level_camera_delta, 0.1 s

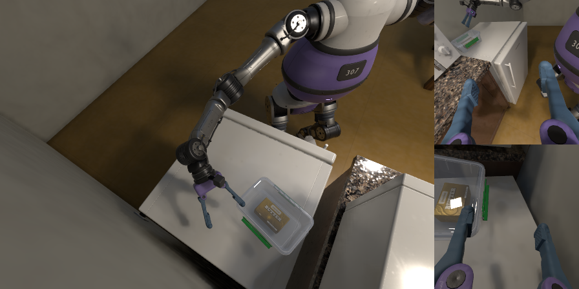R -30 633 128, 43 56 -71, -86 0 -52, 100. L 698 513 430, -92 39 2, 1 -4 100, 100. Camera 748, -7 86 50, 100 9 0

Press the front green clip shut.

R465515494498504499500 L500500500
